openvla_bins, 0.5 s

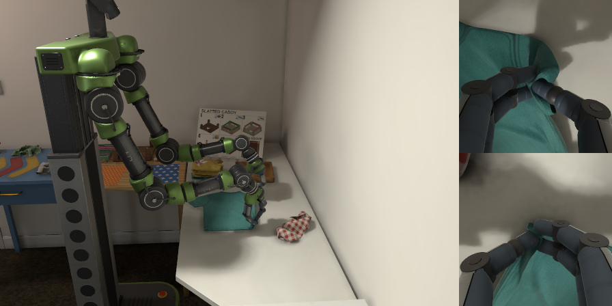R 106 286 1604, 3 94 34, -84 21 -49, 0, tips 0 -5 141, 12 7 144, -12 6 144. L 124 168 1804, 3 90 43, 88 19 -44, 0, tips 0 5 141, 12 -7 144, -12 -7 144. Base. Camera 914, 0 -92 -38

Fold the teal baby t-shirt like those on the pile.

119 123 126 132 134 106 0 128 128 128 128 128 128 128 128 128 99 117 122 126 138 104 0 128 128 128 128 128 128 128 128 128 128 128 128
